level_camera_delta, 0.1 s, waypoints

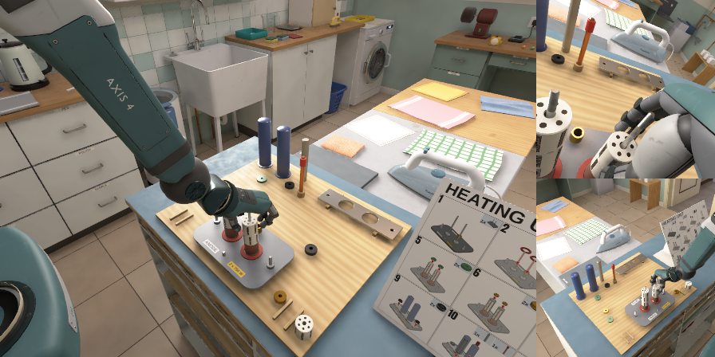R -47 471 466, -8 97 23, 94 0 33, 40, tips 15 19 124, 24 74 125, 7 74 125. Base. Camera 592, -1 60 80, 100 2 0

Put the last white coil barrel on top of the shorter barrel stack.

R500500500500500500500t500500500i499500501m500500501
